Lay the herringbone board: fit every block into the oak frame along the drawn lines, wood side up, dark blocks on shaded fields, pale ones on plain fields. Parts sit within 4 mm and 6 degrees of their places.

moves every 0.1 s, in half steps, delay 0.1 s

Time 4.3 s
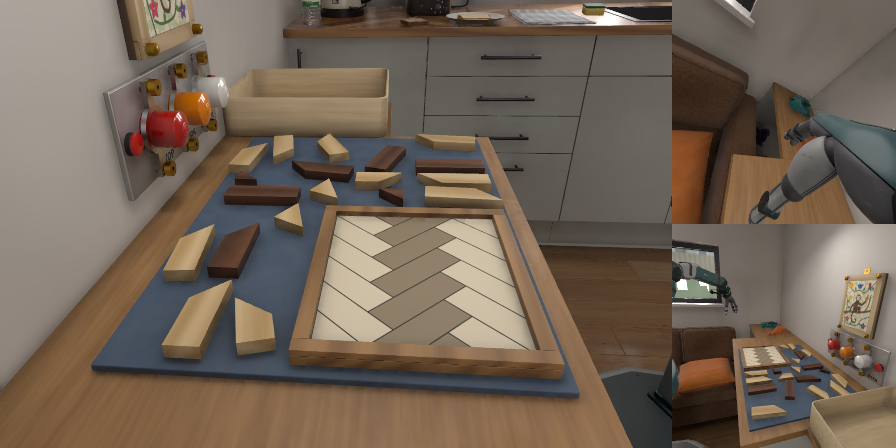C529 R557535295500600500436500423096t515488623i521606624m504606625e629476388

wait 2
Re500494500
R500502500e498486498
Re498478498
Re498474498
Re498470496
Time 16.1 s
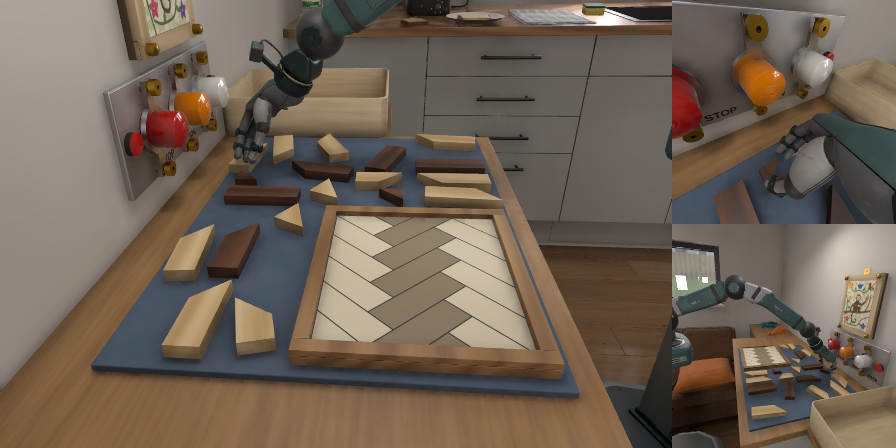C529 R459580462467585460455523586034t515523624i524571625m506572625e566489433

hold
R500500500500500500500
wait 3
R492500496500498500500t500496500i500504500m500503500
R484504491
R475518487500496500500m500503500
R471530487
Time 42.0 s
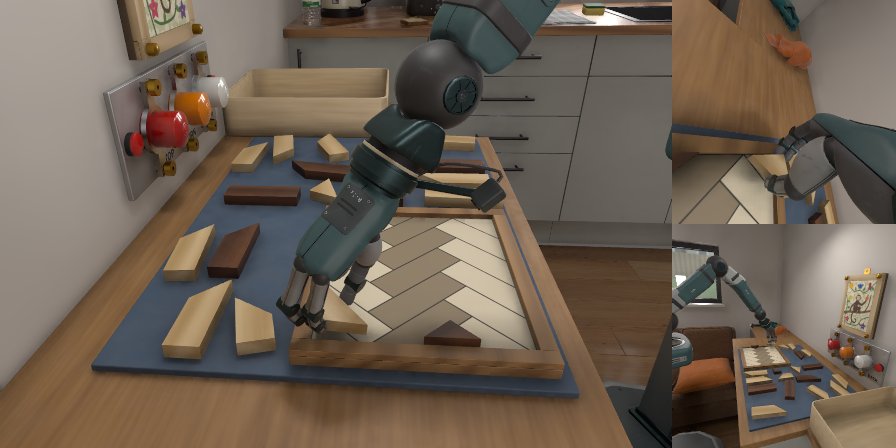C529 R494583356487596525425507434030t515523624i524566625m506569625e580467386

R500512500
hold
hold
hold
Rt500503500i500498500m500499500
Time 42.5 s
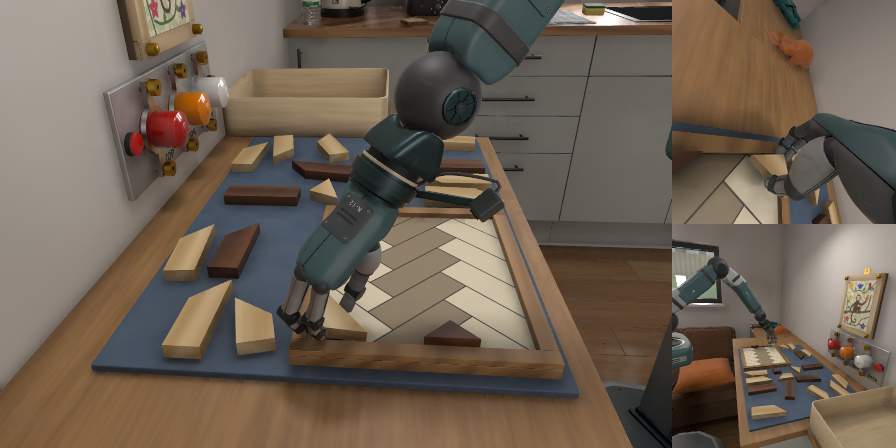C529 R494584356487596525425507434030t515523624i524566625m506569625e579468386

R500498500t499500500i500499500m500499500
Rt500498500i500502500m500502500
Rt500496500i500504500m500505500
Rt501492500i500513500m500509500
Rt500494500i500511500
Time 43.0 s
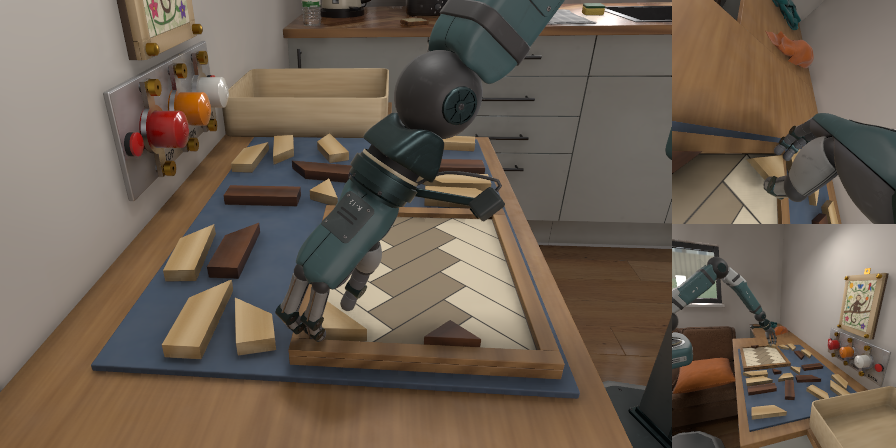C529 R494583356487596525425507434043t515517624i524575626m506575625e579468386

Rt500497500
Ri499501499
hold
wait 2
R500492502494506506500
R500486504485514515500
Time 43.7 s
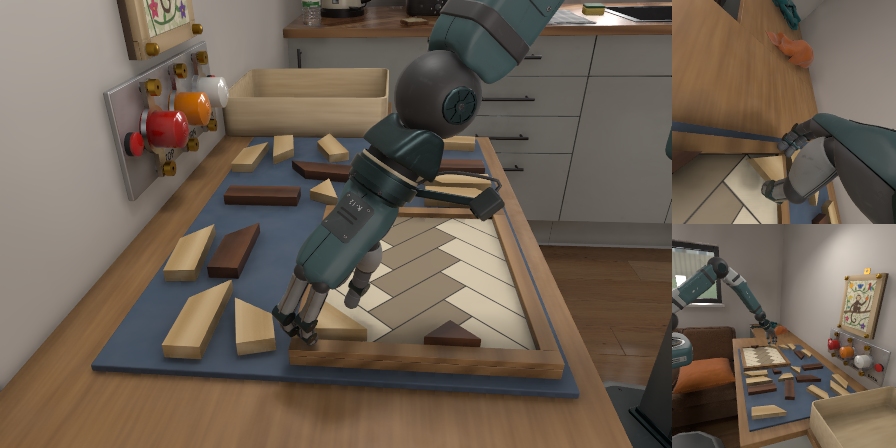C529 R494582356485596522423503436048t515515624i523578625m506578625e579467386

R500490508473524525500
R500500510463528530500
R500510510467524525500
R500516506475516519500
R496512498
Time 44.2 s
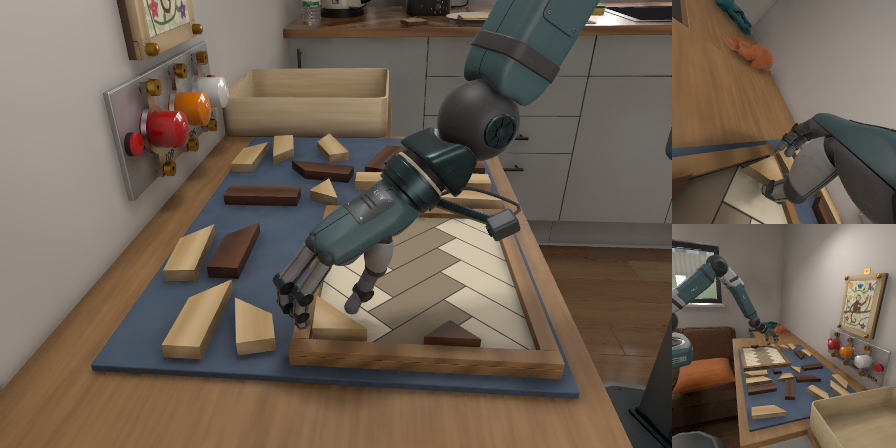C529 R493583357468595502415472455048t515515624i523578625m506578625e579467387

R492506492496500504500
R492500490
R496500492
hold
R498498498
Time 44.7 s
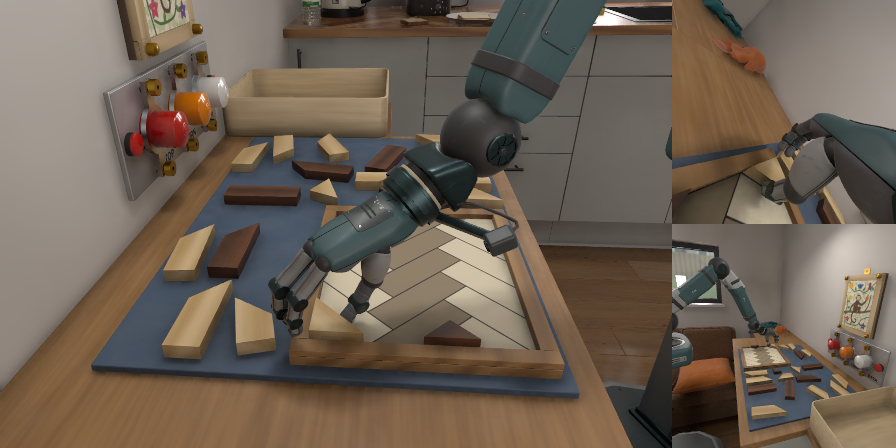C529 R492584355466594501416470455048t515514624i523578625m506578625e578469386

R500494502
R502488502
R502478502
R502474500
R500482500
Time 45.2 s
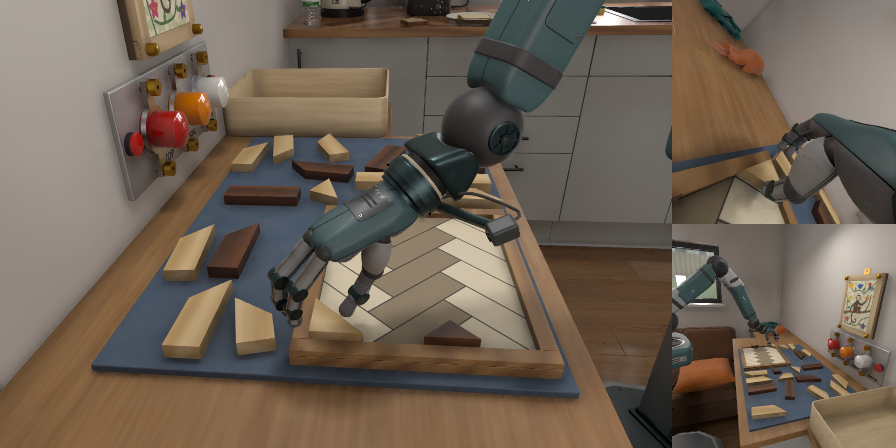C529 R492580355466594501416470455048t515515624i523578625m506578625e580466387

hold
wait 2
Ri500501501
Rt500497501i500505502m500496499
Rt500489501i497513502m499480488
Rt500480500i495521499m499468468
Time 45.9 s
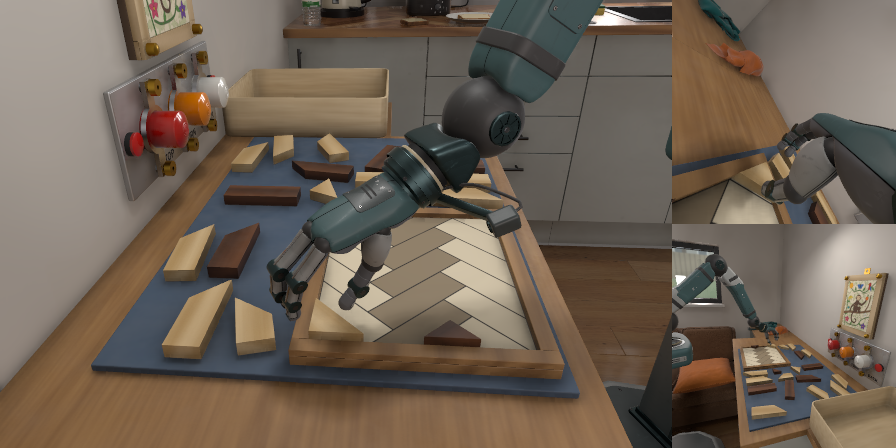C529 R492579355466594501416470455051t515511625i523584627m506571622e581466387

Rt500479499i494520498m500473458
Rt500483498i494514497m501486467
Rm501497481
Ri498502499m501499491
hold
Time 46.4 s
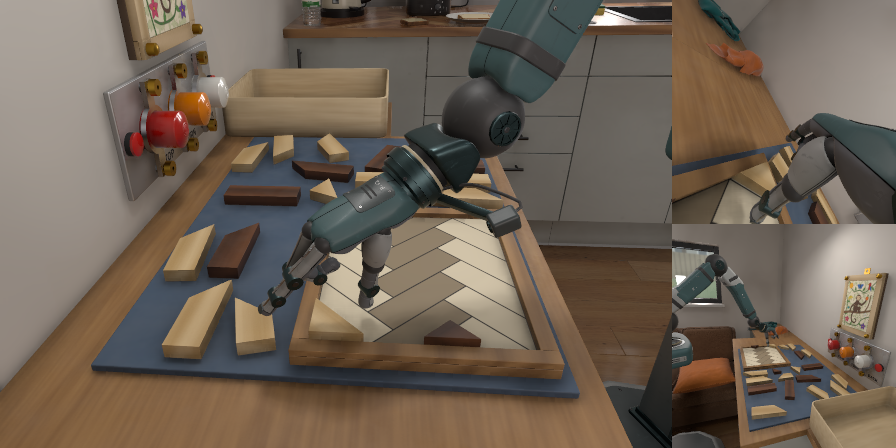C529 R492579355466594501416470455071t515489623i515605624m506544576e581466387

R498498502500500498500t500510501i500495501m500500498
R490488504498504494500t500516501i500487501
R476480507496510488500t500515501
R450482512491518476500t500512500i500492499
R429492519489526466500t500506500i500492499
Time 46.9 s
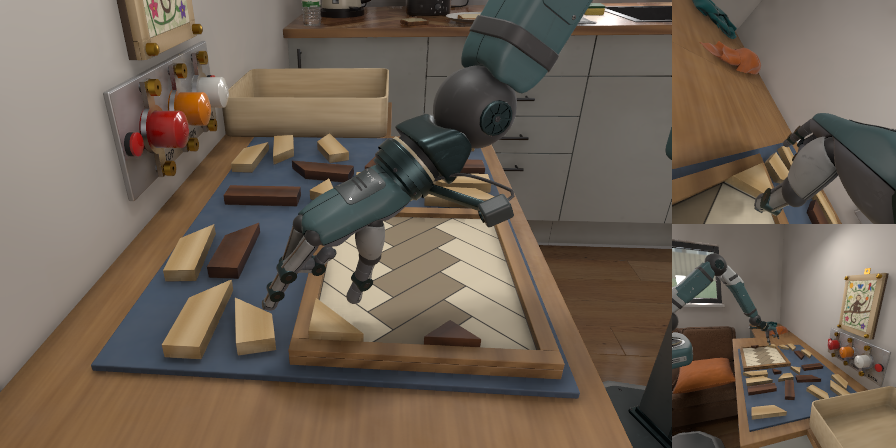C529 R487576357476597500410477462047t515505624i515590626m506544574e580466389

R425512521488530462500t500506500i500491500
R433528521489528468500t500505500i500495500
R457536514493518480500t500502500
R480536509498510490500t500505500i500495500m500500498
R494522504t500501500i500498500m500499500
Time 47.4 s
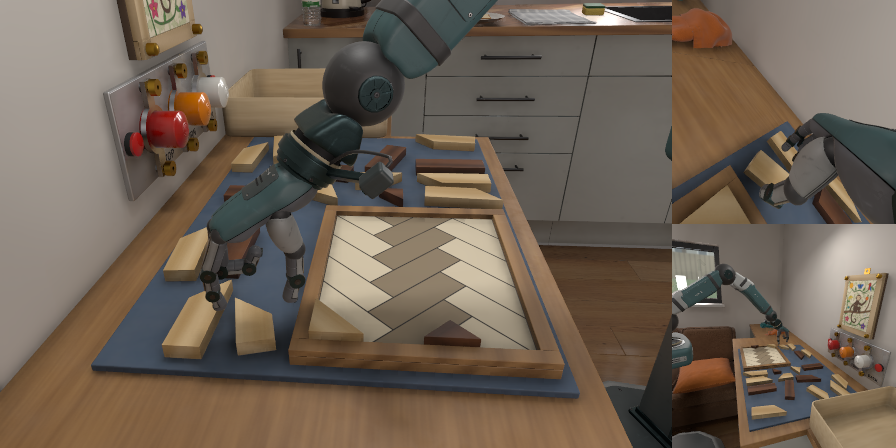C529 R474583360499600494402498482036t515512624i515582625m506544574e570478389

R498508502t500504500i500494500m500500498
Rt500499500i500501500m500500501
Rt500499500
hold
hold
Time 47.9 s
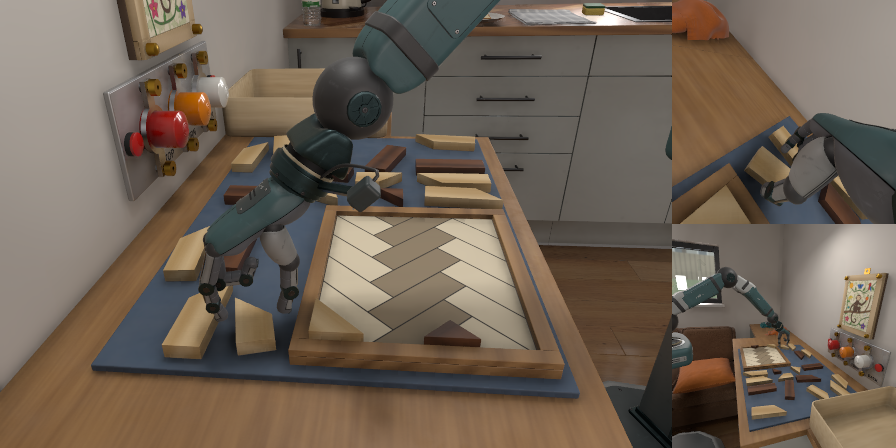C529 R474584360499600494402498483034t515513624i515581625m506544574e569478389

R500500500500500500500
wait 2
R502508498t500505500i500495500
R502516498
R500518498t500505500i500495500
R500516498t500504500i500495500
R500510500t500504500i500495500
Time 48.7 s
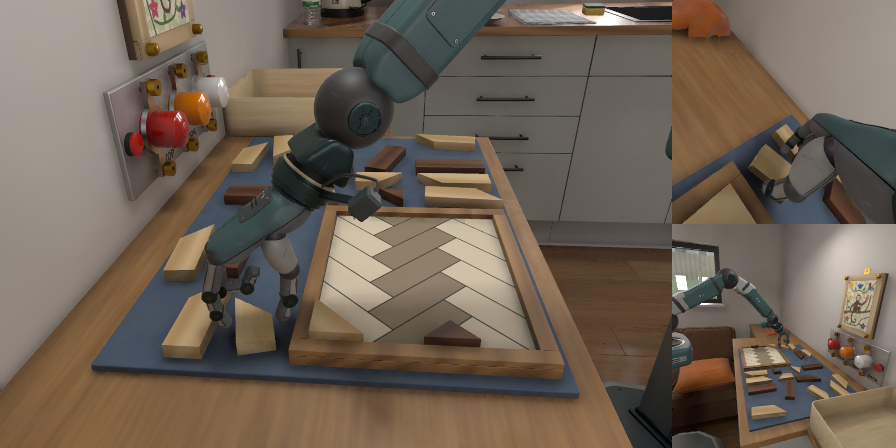C529 R474587360499600494402498483027t515517625i515576626m506544574e568480389

R500504500500500502500t500504500i500495500
Rt500504500i500495500
Rt500501500i500498500
Rt500505499i500494499m500500499
R500498500t501506499i501493499m500500497
R500496500t501508498i501492498
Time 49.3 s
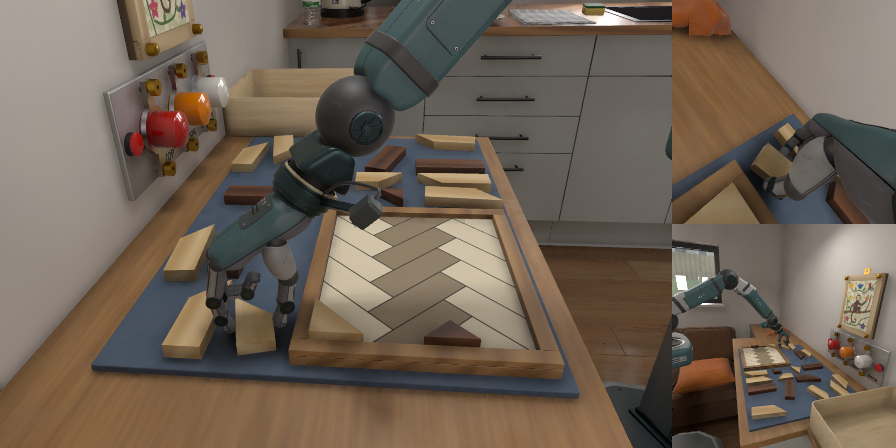C529 R474588360498600494402497482022t515520624i515571626m506544573e568480389

R500490500m500500497
R504476502t500508499m500500497
R512462503m500500497
R530446505
R550440506500498500500m500500497
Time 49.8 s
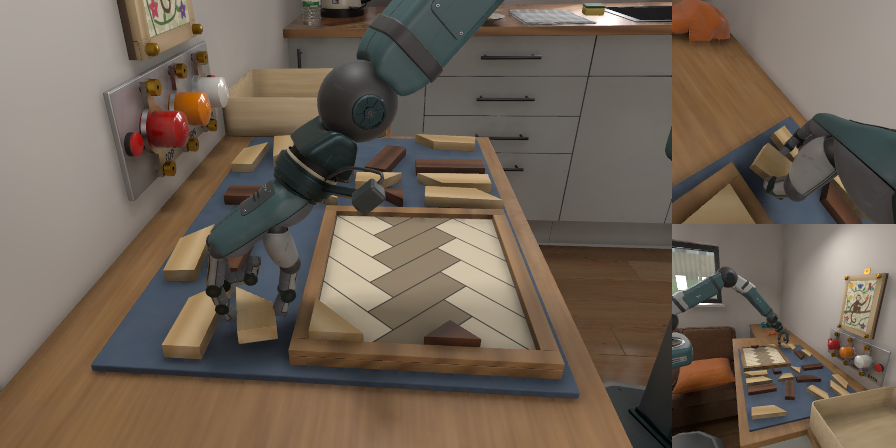C529 R475582360498600494402497482022t515521624i515571625m506544568e572474390

R568454507
R580474509500498498500
R593492512500498498500m500501498
R599506512500496498500
R589526510
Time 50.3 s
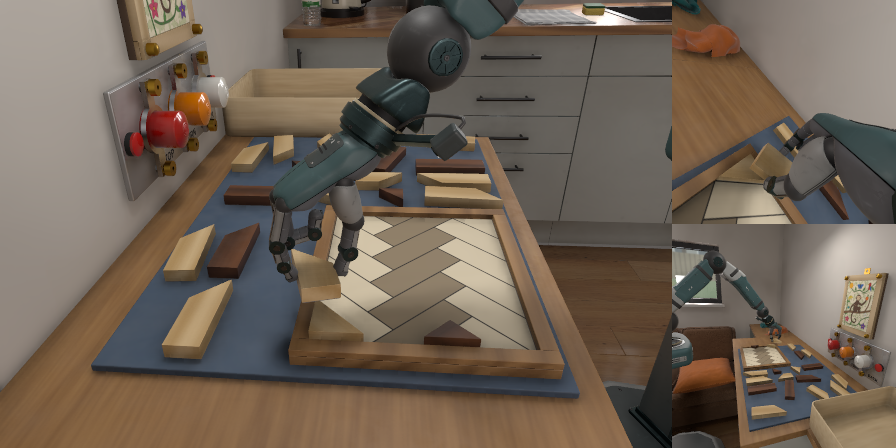C529 R496574363498600494402497481022t515521624i515571625m506544565e586459392

R568544507
R544548504500498498500
R524542503502496498500
R510526500508488502500
R504510496514478503500
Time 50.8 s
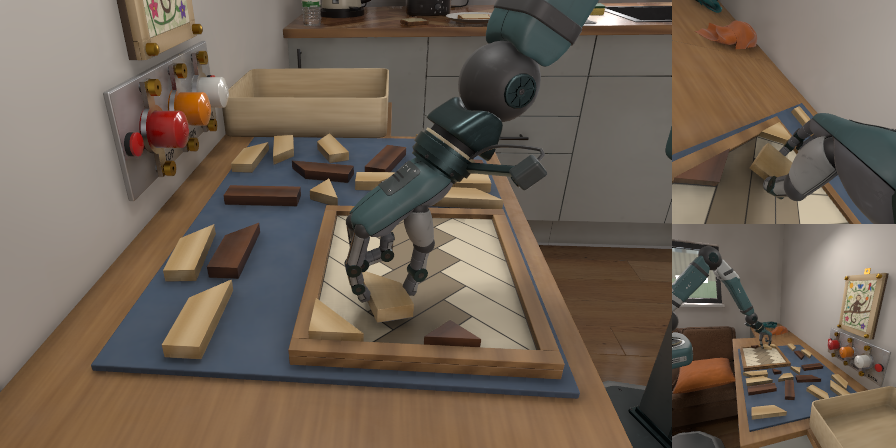C529 R510584365499600495403498478022t515521624i515571625m506545564e586460391

R502502496520470507500
R502502496524464509500
R504502496527460513500
R504502494527460515500
R504502496523466515500
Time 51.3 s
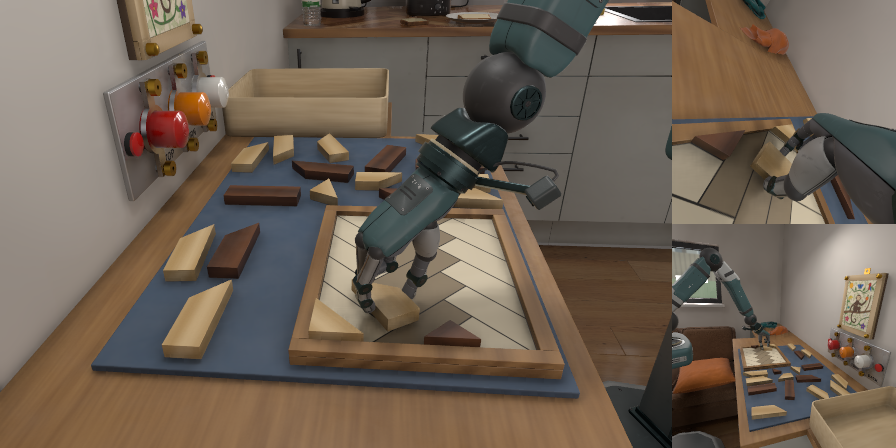C529 R510585364488598514414497448022t515521624i515571625m506545564e586460390

R504502498516474511500
R502498500510486508500
R500492500
R500480500498504496500
R502472498494510492500
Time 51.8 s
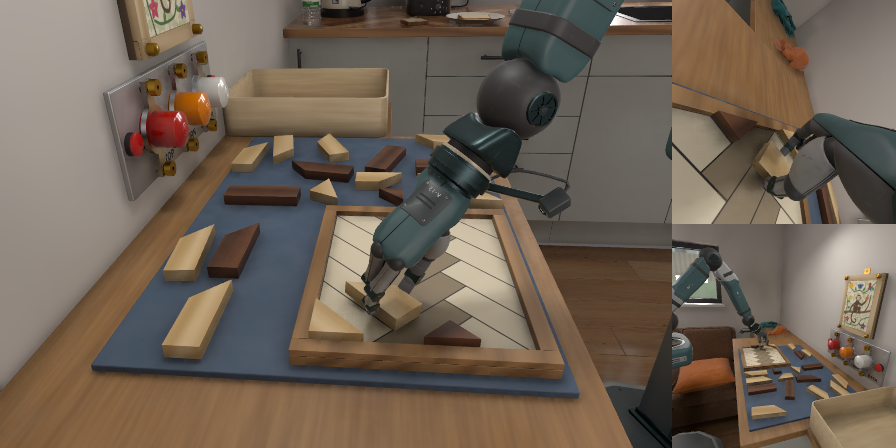C529 R510584364479595522424498435022t515521624i515571625m506545564e587459390

R504468498485524483500
R504472498479540473500
R504476500475548467500
R506480500477550467500
R508484498479552469500
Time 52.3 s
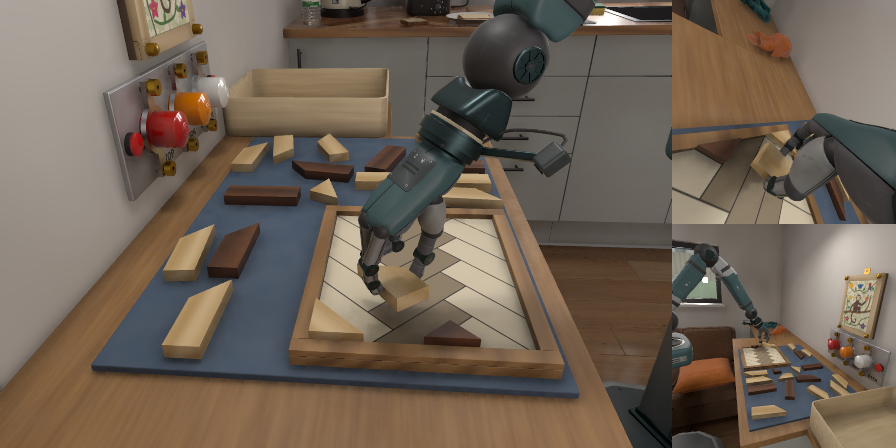C529 R513576363508600506407509465022t515521624i515571625m506545564e591456392

R508486498481554469500
R510488500483554469500
R510490500485556471500
R510492500487556471500
R512496499489556470500
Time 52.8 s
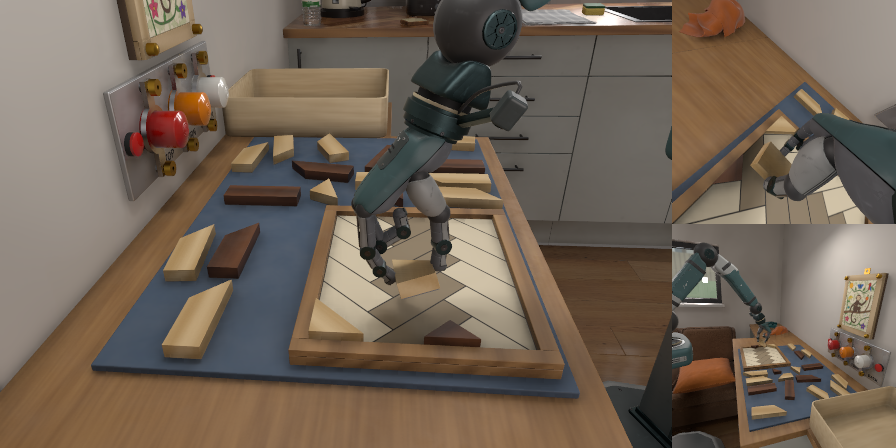C529 R516573362532593480407534511022t515521624i515571625m506545564e590456392

R512498499493558472500
R512500499495558472500
R514500497497558474500
R516500497499560474500
R516500497503560474500
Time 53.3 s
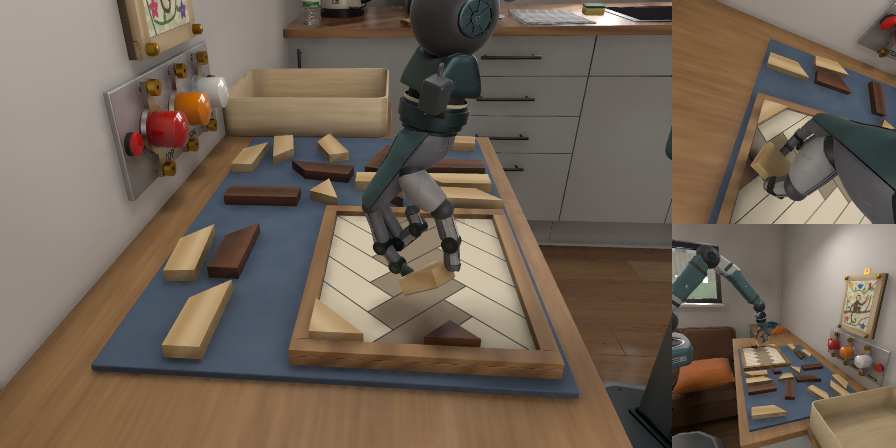C529 R520573360536583458432554549022t515521624i515571625m506545564e588458391

R516502497505560474500
R518502495509558476500
R518500493511558478500
R518500493515558477500
R518500493519558477500
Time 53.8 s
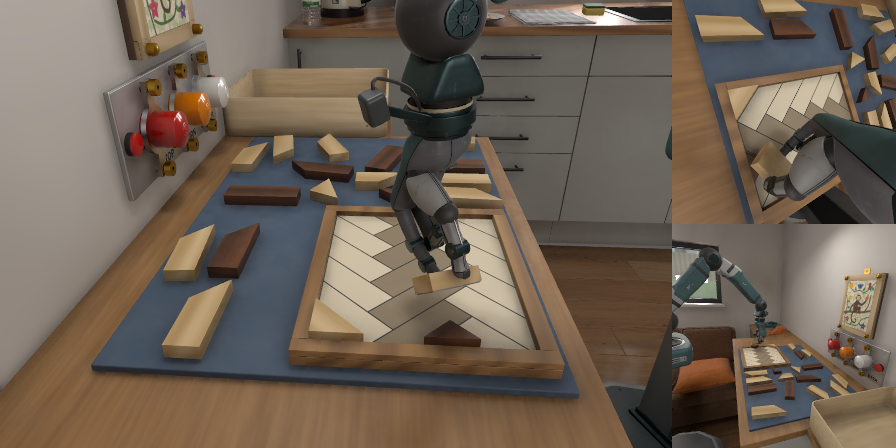C529 R525573358526580446488559580022t515521624i515571625m506545564e586461388

R518502491521558479500
R520502491525558481500
R518502489527556483500
R518502489531554485500
R518504489533552485500
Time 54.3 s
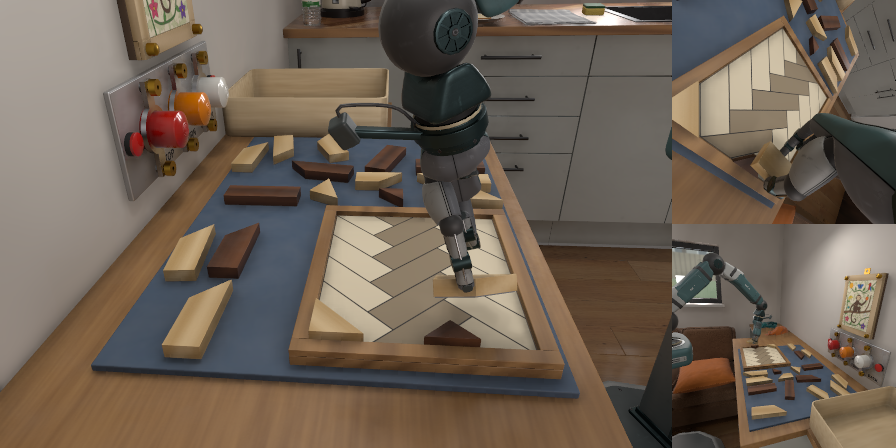C529 R529573356514587453536539585022t515521624i515571625m506545564e582466383

R517506487537550486500
R515508485540548488500
R513512487540544490500
R510516492534534495500
R508518496522522497500
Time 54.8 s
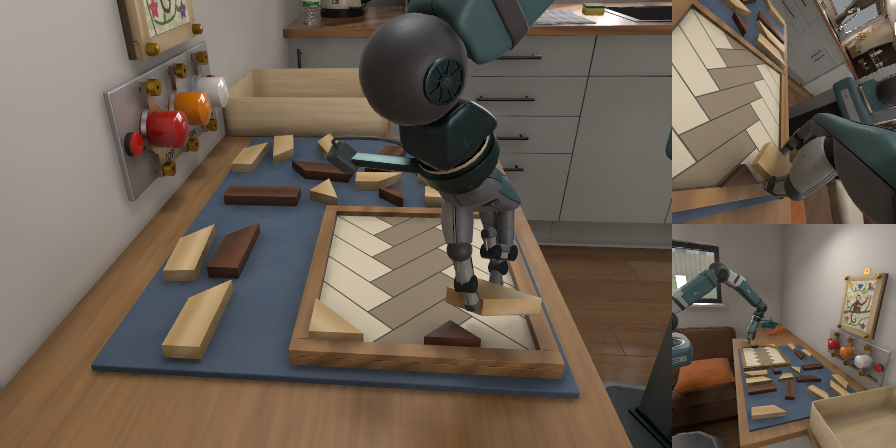C529 R533576354509598481573506568022t515521624i515571625m506545564e577476375

R504512498510510500500
R500504500
hold
hold
hold
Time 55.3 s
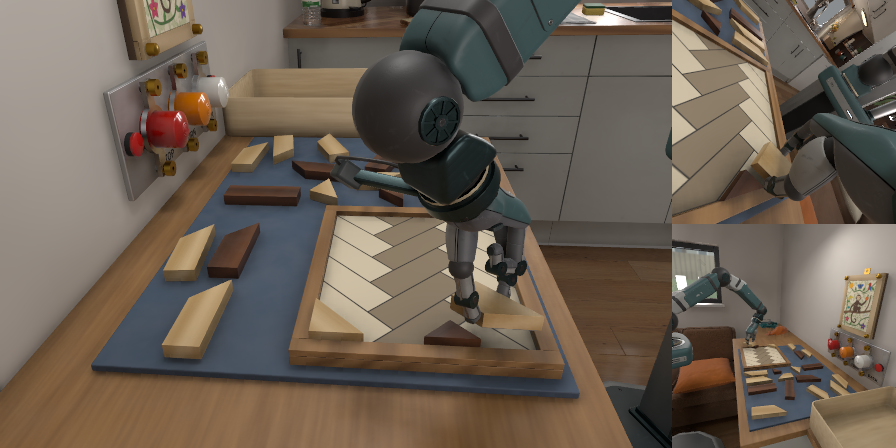C529 R533578354508599488578501563022t515521624i515571625m506545564e576478374

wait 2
R498502502502502498500
R498504504
R498508504502502498500
R500512502
R500514500
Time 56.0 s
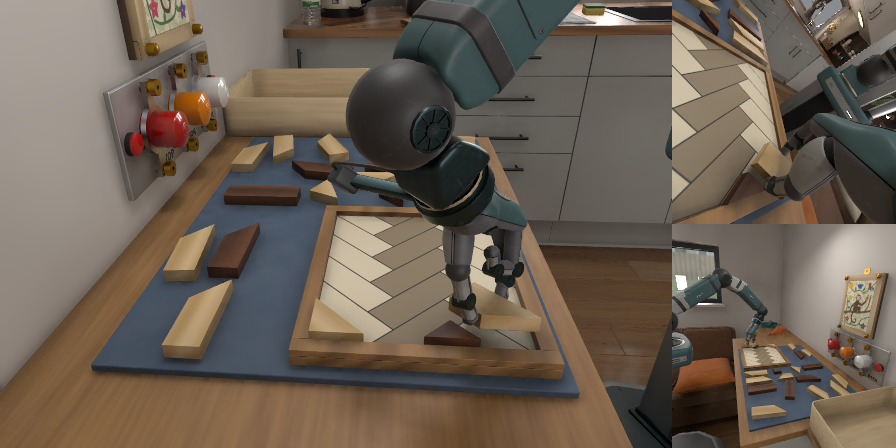C529 R533580354510599489578499562022t515521624i515571625m506545564e574479374

R500516498
R500514498
R500510498
R500504498
R502504496t502507499
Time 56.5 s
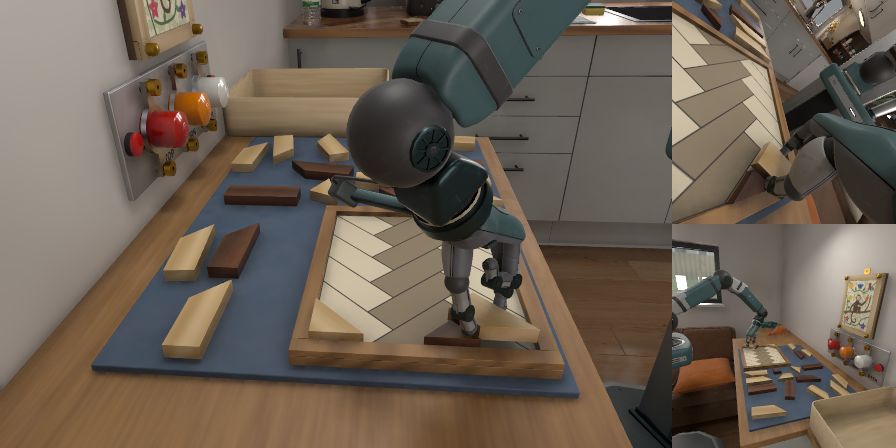C529 R533582354509599489578500562022t515521624i515571625m506545564e574481373

hold
hold
hold
R500506496t500503500i500496500
R502508494502500500500t499500500i500499500
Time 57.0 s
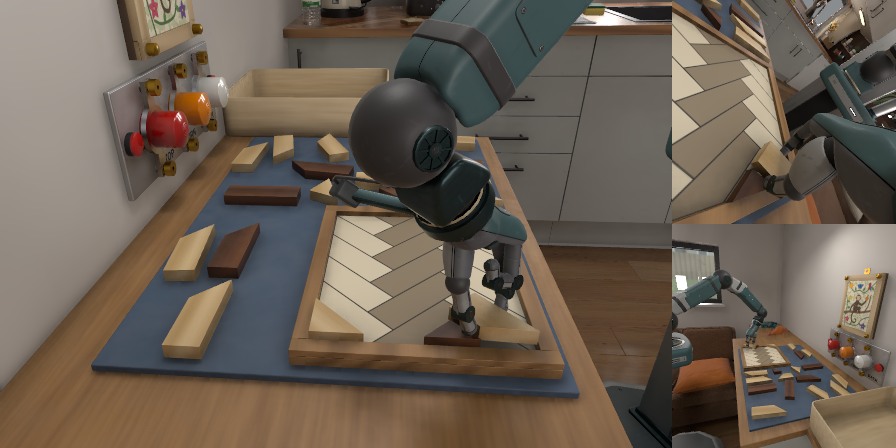C529 R533582353509599489578500562021t516522624i515572625m506545564e574481373

Rt500497500i500502500
R500506498t499495500i500503499
R498494504498498500500t498488500i500509499m500499502
R495482518492498502500t498480500i501516499m500499505
R484474551480496511500t498485500i500512500m500500506
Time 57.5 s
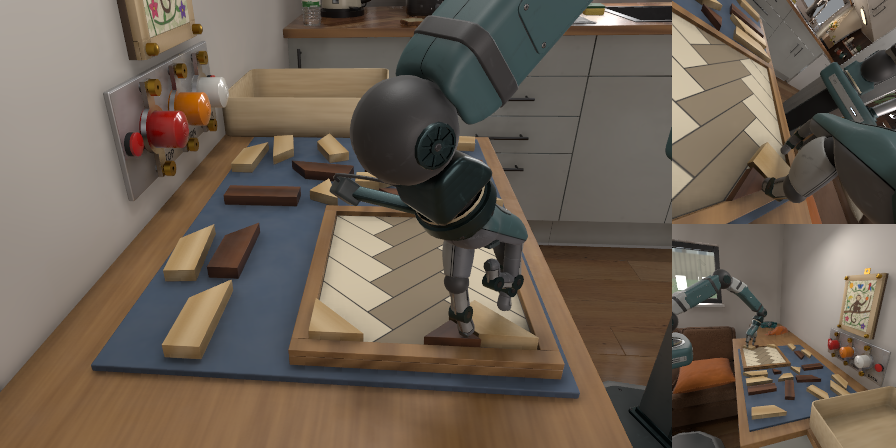C529 R533581354508599487578502563037t516511624i515582625m506544567e575478374

R475472583469492521500t500494500i500505500m500500506
R468476607463490532500m500500505
R465480620466486539500t500502500
R465484622470484545500
R463488620478482549500m500500501
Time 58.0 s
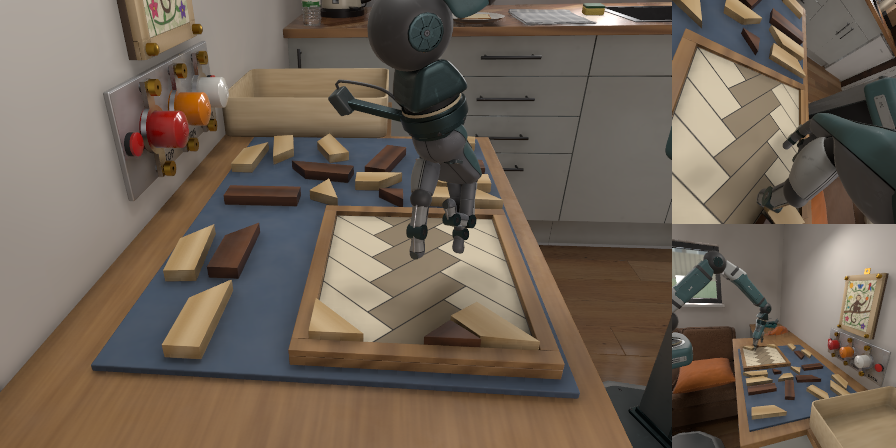C529 R523575382482589458564543564045t515506624i515587625m506544574e585460397

R463490618486480551500
R461492618496478552500
R461492620504476554500
R461496622512474554500
R459504624520474551500
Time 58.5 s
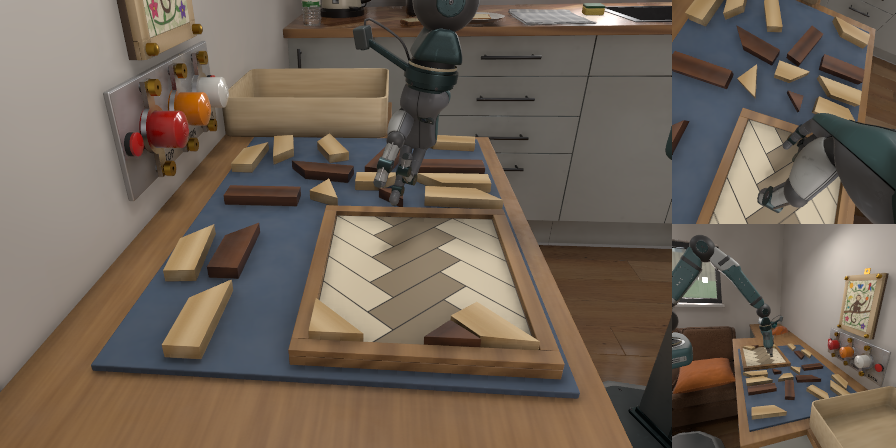C529 R512572413454572448522565573044t515506624i515587625m506544574e594453411

R457512626528476549500
R459518626536476547500
R461522624542476542500
R459524622546478540500
R461526618550482536500
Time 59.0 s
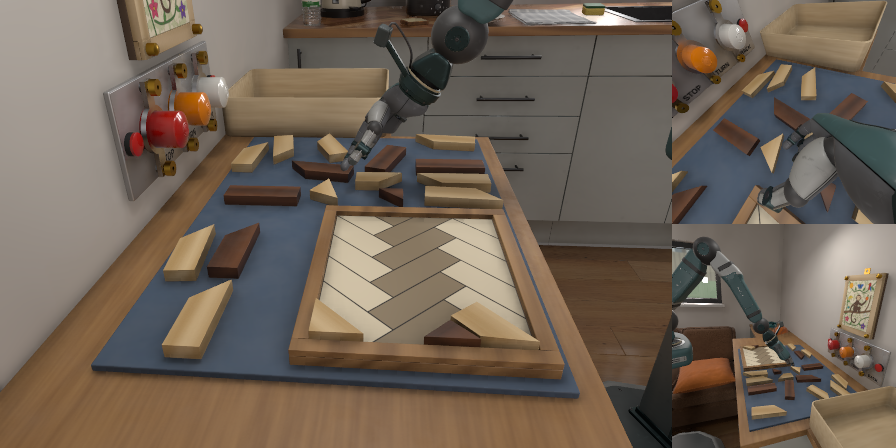C529 R499577448436566461478533592044t515506624i515587625m506544574e587460424

R464532608549484532500
R470536593547488526500
R479534567535492519500
R488530539520496509500
R495518518
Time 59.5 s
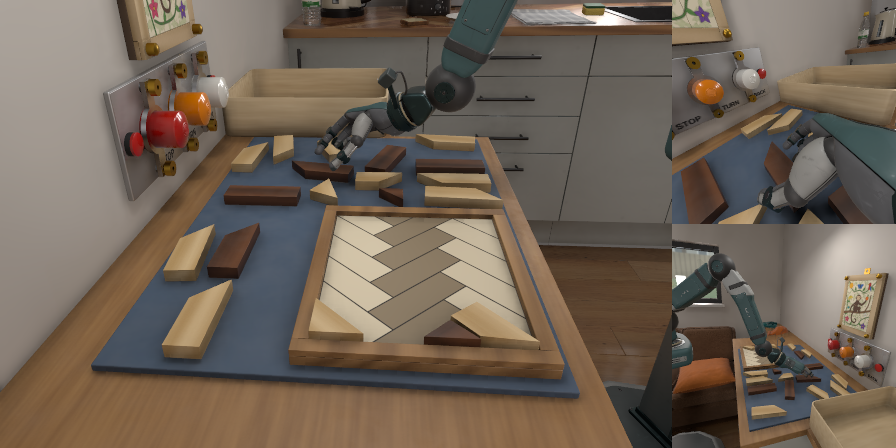C529 R492585466428565475467499594044t515506624i515587625m506544574e577474436

R498508508502500502500
hold
R500500500
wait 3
R498508500t500505500i500493500
R498516500
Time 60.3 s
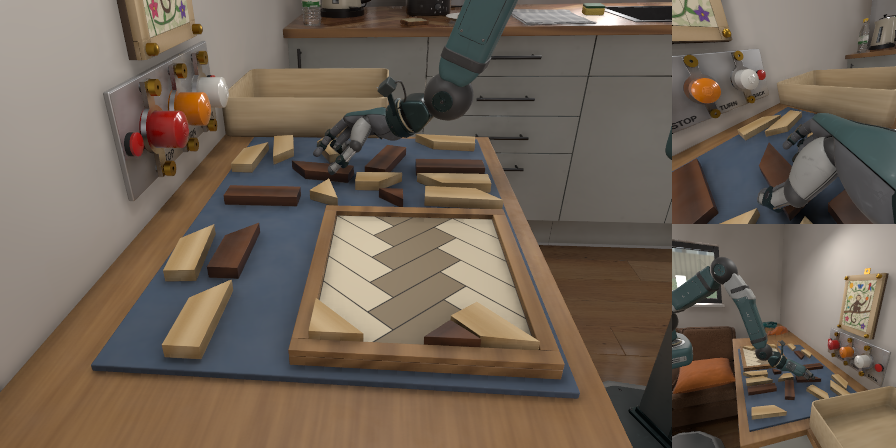C529 R492585467428565476467499594044t515506624i515587625m506544574e576475437

R498518500t500505500i500493500
R500516500t500504500i500495500
Rt500504500i500495500
Ri500495500
Rt500499500i500501500
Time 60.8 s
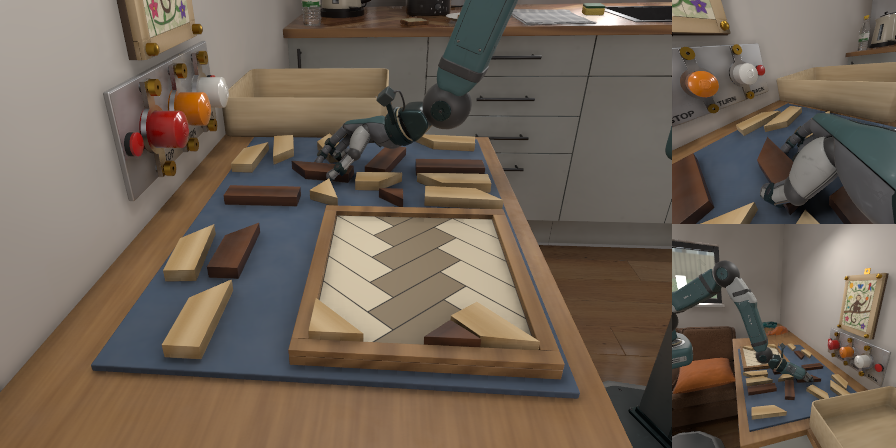C529 R492589467428565476467499594032t515513624i515577625m506544574e575478437

Rt500503500i500498500m500500499
Rt501507500i501494500m500500497
hold
Rt500506499i500493499m500500497
Rt500506499i500493499m500500497
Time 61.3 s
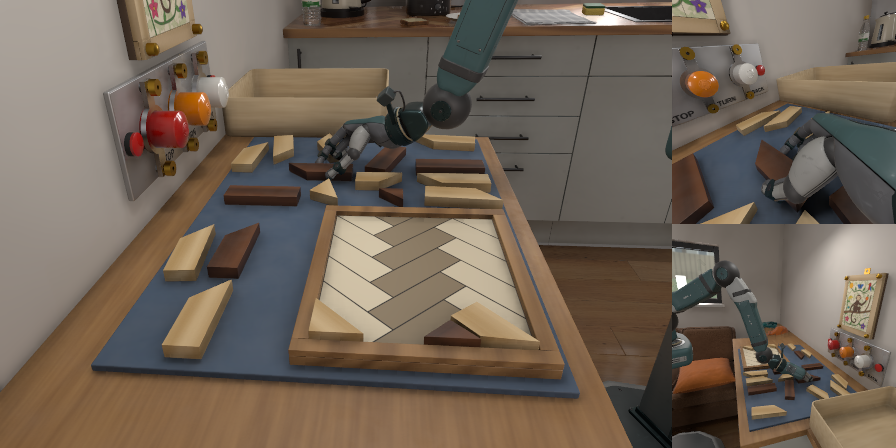C529 R492589467428565476467499594026t515517624i516573625m506544571e575478437

Rt500506499m500500497
Rm500500497
Rm500500497
Ri501494499m500500497
Rt500506499m500500497
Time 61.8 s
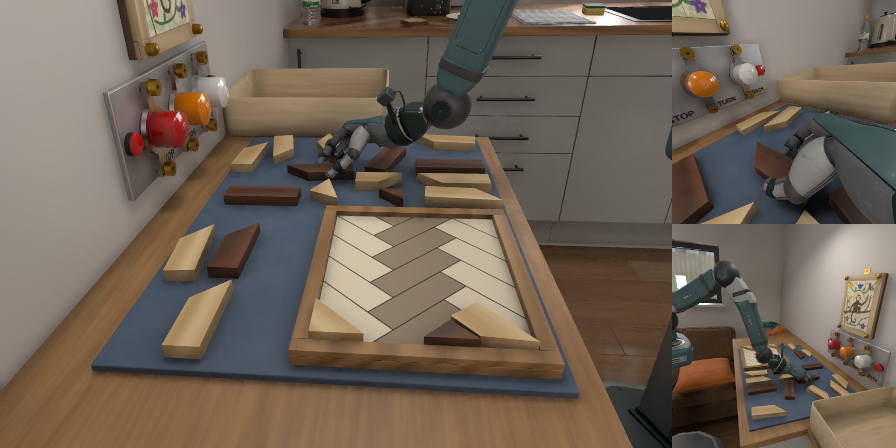C529 R492589467428565476467499594024t515518624i515572625m506544567e575478437

hold
hold
R500498500500500502500
R500492500
R500478500
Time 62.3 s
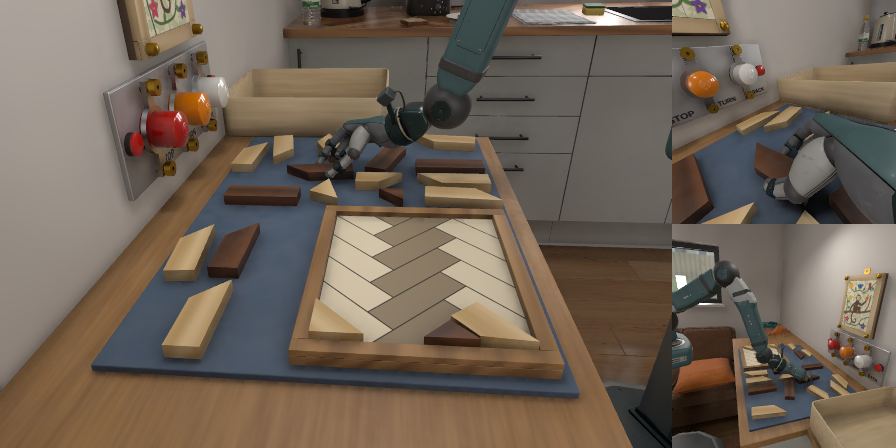C529 R492588467427564476467498594024t515519624i516572625m506544564e575477437

R502464496
R507458470498496500500
R515462437496492500500
R522470407496488500500
R527478387496484500500
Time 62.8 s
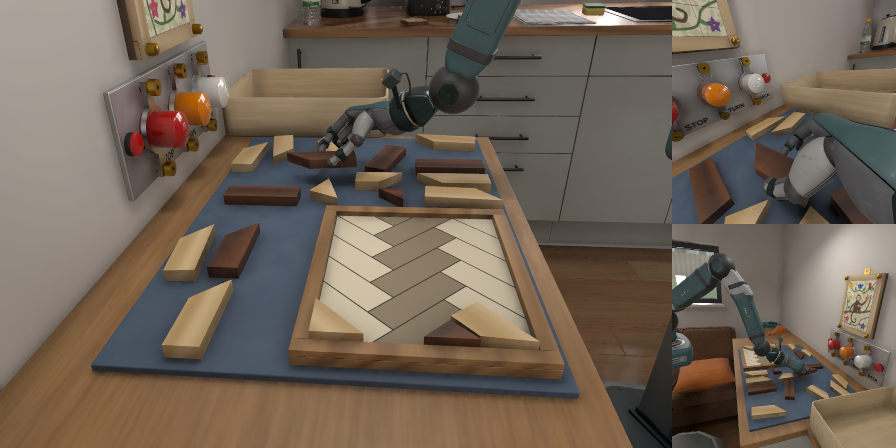C529 R494579458428563472464500593024t515519624i516572625m506544564e580468430

R529484375494482500500
R529490371494480498500
R529492369494478498500
R529494369494478498500
R529496369494476498500
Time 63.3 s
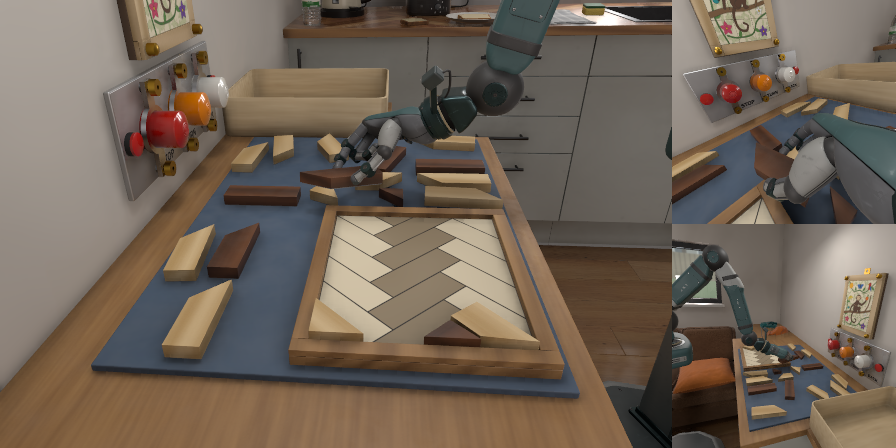C529 R503576425435562457448504585024t515519624i516572625m506544564e583461417

R529498369494476498500
R529498369494474498500
R528500367496474498500
R528502367496472498500
R528504367494472496500t501505500i500494499m500501500
